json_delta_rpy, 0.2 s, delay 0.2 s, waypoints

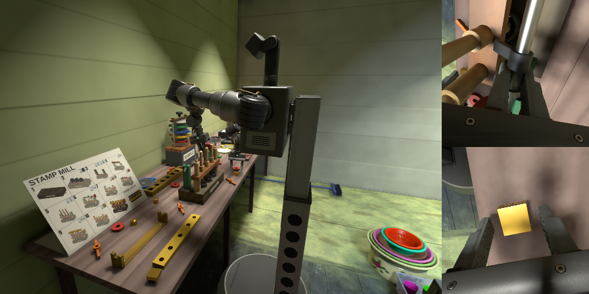R 267 -249 33, -3 20 -98, 99 15 0, 54. L 423 -90 183, -26 -5 -96, 96 0 -26, 13. Base. Camera -98 996 591, 34 -89 -29, -93 -36 1

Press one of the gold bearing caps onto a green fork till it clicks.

{"right": {"position": {"x": -0.1, "y": 1.7, "z": -3.6}, "rotation": {"roll": 0.0, "pitch": -0.1, "yaw": 0.8}}, "left": {"position": {"x": 0.4, "y": 0.1, "z": -11.4}, "rotation": {"roll": 2.1, "pitch": 0.0, "yaw": 0.5}, "grip": 0.00}}
